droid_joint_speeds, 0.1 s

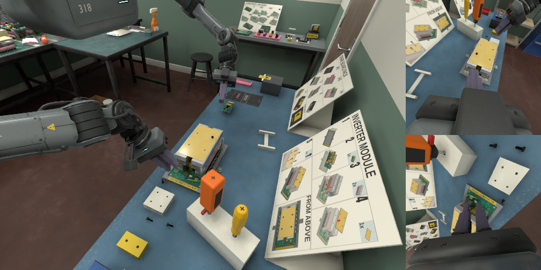R joints 21 59 -68 130 -23 -53 -16, 345 -146 124, 47 28 -84, -71 -45 -54, 15. L joints 0 66 -30 113 -37 17 33, 376 199 176, 22 -84 -50, -97 -26 0, 0. Torso joints 516. Base. Camera 579 -473 584, -29 70 -65, 91 41 4

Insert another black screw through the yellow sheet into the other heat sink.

[0.62, -0.07, -0.07, -0.30, -1.80, 0.43, -0.27, 0.84, 0.02, -0.01, 0.00, -0.01, -0.01, 0.00, 0.00, 1.00, 0.000, 0.000, 0.000, 0.00]
